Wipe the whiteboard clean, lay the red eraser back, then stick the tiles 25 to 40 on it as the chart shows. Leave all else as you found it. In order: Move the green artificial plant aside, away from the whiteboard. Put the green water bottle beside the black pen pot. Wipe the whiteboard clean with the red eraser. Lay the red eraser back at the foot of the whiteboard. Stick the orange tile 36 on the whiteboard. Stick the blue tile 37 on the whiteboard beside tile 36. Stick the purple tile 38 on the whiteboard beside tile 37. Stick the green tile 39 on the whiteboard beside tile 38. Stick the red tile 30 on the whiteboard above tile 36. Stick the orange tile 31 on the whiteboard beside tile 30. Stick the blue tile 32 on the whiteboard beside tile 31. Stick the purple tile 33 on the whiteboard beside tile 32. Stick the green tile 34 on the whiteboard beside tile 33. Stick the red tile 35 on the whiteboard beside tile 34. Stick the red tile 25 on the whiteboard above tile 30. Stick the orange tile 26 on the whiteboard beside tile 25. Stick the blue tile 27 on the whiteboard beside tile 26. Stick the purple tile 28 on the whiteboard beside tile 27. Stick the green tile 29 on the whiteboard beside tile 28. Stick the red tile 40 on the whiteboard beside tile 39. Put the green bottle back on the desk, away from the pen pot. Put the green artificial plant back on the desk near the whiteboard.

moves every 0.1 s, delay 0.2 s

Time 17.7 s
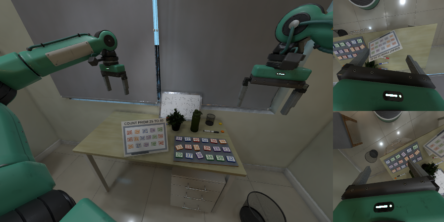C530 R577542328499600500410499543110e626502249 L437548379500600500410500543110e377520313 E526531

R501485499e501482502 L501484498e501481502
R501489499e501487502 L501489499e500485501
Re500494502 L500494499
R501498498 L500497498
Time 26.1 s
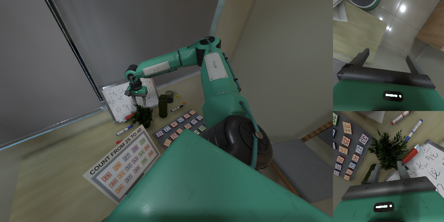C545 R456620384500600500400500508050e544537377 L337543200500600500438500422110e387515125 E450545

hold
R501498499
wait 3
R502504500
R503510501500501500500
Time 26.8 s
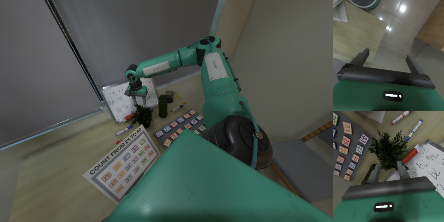C545 R456620384500600500400500508050e544536377 L337543200500600500438500422110e387515125 E450545

R504518503
R504525503500501500500
R504527502
R503525501
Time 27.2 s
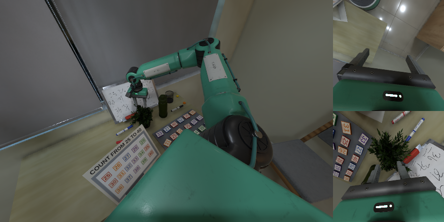C545 R456626385500600500400500509050e543540378 L337543200500600500438500422110e387515125 E450545

R502518501e497515502
R501511500e500512501
R501504500500501501500e498507501
hold
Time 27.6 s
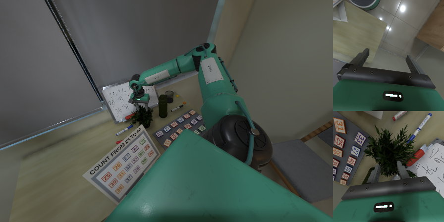C545 R457635386500600500400500509050e543545378 L337543200500600500438500422110e387515125 E450545

hold
hold
R500500499
R500501498
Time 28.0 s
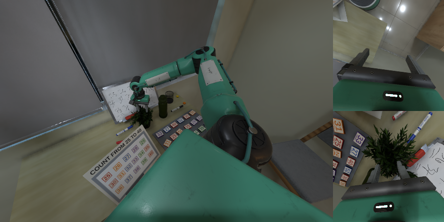C545 R457637386500600500400500510050e543546379 L337544200500600500438500422110e387515125 E450545

R500503498500499500500
R500504498
R501505499
R501505499
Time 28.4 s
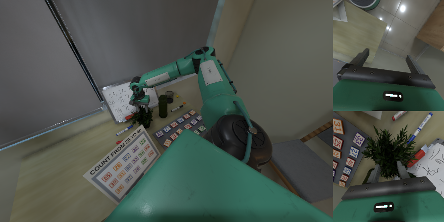C545 R457638386500600500400500509050e542546379 L337544200500600500438500422110e387515125 E450545

R501505499
R501505500
R501505500
R501505499
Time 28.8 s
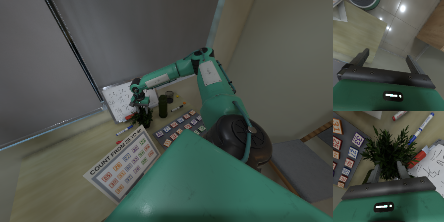C545 R457641385500600500400500509050e542548379 L337544200500600500438500422110e387515125 E450545

R501505499
R501504500
R502504500
hold
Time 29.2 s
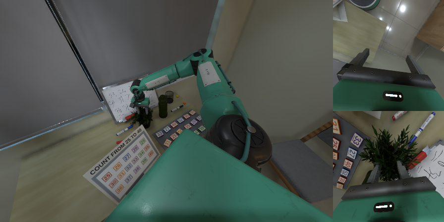C545 R456642386499600500400499509050e541548379 L337544200500600500438500422110e387515125 E450545

hold
R502504500500500499460
R502504500500500499460
R503505500500500499460
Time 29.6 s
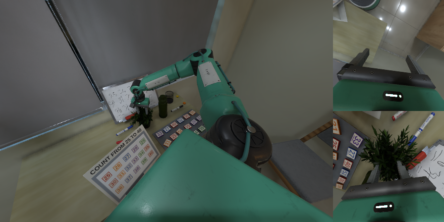C545 R456642386499600500400499509042e541548379 L337544200500600500438500422110e387515126 E450545

R503506500500500499490
R502506499500500499490
R502505498499500499490
hold
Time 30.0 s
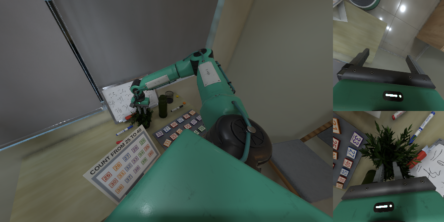C545 R456642386499600501400499509026e541548379 L337544200500600500438500422110e387515126 E450545

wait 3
R501503499
R501500499
R501494499
R501487498
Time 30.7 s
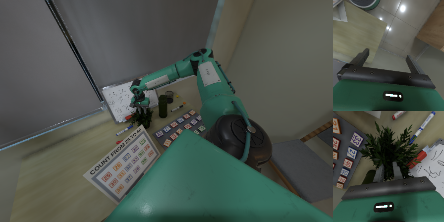C545 R457642386500600500400500509026e541548379 L337544200500600500438500422110e387515125 E450545

R500480498
R499478495
R493481490
R487486484e486493500
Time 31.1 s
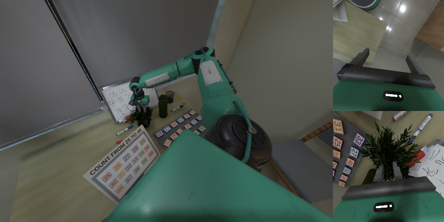C545 R456635385500600500400500509026e543546378 L337544199500600500438500422110e387515125 E450545

R481493476e478494500
R477496471e474496500
R475497469e470497499
R474498468e468497498
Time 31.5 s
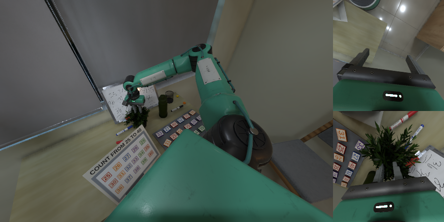C545 R449632375500600500400500509026e536543378 L337544200500600500438500422110e387515125 E450545

R474498467
R474498467
R475499468
R475498468
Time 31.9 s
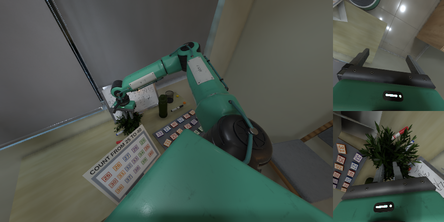C545 R437631361500600500400500509026e522542377 L337543200500600500438500422110e388515125 E450545

R475498468e465499492
R475498468e463498490
R475498468e464500489
R475498468500500500500e465502488
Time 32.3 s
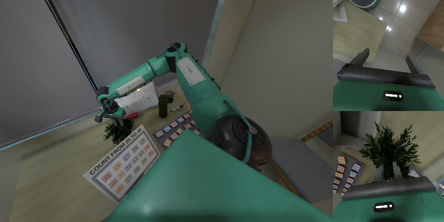C545 R426632347500600500400500509026e508541373 L337543199500600500438500422110e388515125 E450545

R475499468e464503486
R474498468e466501485
R475498468
R476499470
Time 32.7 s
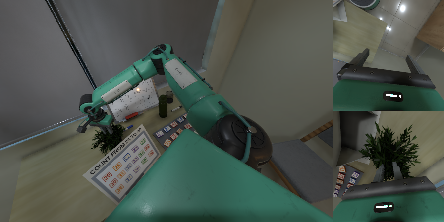C545 R415631332501600500400501509026e493542367 L337543199500600500438500422110e388515125 E450545

R480502474
R484505479
R490509486
R496513493
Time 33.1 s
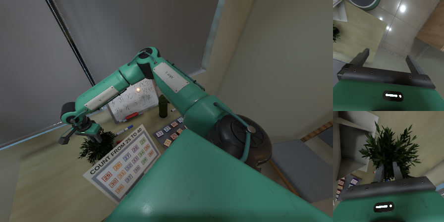C545 R405633321501600500400501509026e482544361 L337543200500600500438500422110e388515125 E450545

R500514498
R501513500
R501511500
R501507499
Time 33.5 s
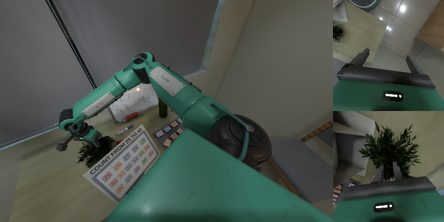C545 R404640319501600500400501509026e479548359 L338543200500600500438500422110e388515125 E450545

R501503500
R502504500500500500526
hold
hold
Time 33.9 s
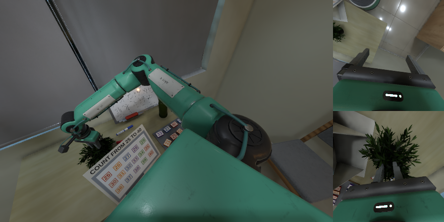C545 R403641319500600500400500509027e478549359 L337543200500600500438500422110e387515126 E450545

hold
hold
hold
R503497503
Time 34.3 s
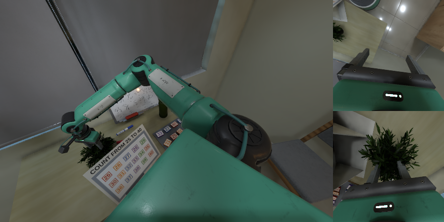C545 R403642318500600500400500509052e479549359 L337543200500600500438500422110e388515126 E450545

R503493503
R502488502
R501482500e500488499
R501470500
